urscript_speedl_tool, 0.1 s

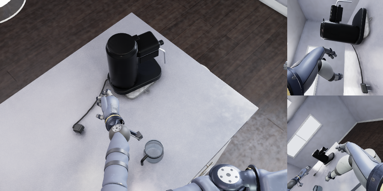R 556 954 643, -99 14 -8, -8 5 100, 96, tips 15 -12 123, 21 106 124, 4 106 125, -13 107 122, -28 104 102. L -160 1084 587, -62 69 38, -24 30 -93, 64, tips 15 -7 125, 23 -86 126, 6 -86 125, -10 -40 66, -22 -39 60. Camera 1267, 0 86 51, 100 -1 0

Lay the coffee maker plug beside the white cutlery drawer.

speedl(in_tool([0.000, 0.000, 0.000, 0.00, 0.00, 0.00]), a=5) # right
rq_move(0) # right
set_thumb([0.000, 0.000, 0.000]) # right
set_index([0.000, 0.000, 0.000]) # right
set_middle([0.000, 0.000, 0.000]) # right
set_ring([0.000, 0.000, 0.000]) # right
set_little([0.000, 0.000, 0.000]) # right
speedl(in_tool([0.062, 0.159, 0.144, -0.09, -0.18, 0.62]), a=5) # left
rq_move(84) # left
set_thumb([0.000, 0.000, 0.000]) # left
set_index([0.000, 0.000, 0.000]) # left
set_middle([0.000, 0.000, 0.000]) # left
set_ring([0.000, 0.000, 0.000]) # left
set_little([0.000, 0.000, 0.000]) # left
